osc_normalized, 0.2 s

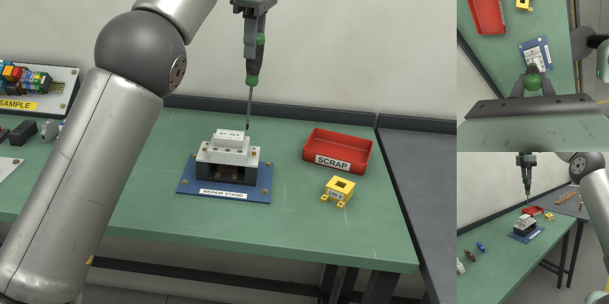R 576 -217 296, 0 0 -100, -97 24 0, 31. Camera -161 -262 535, 84 9 -54, 14 -99 4

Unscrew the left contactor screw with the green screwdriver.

[0.004, 0.081, 0.045, -0.001, 0.000, -0.639, 0.60]
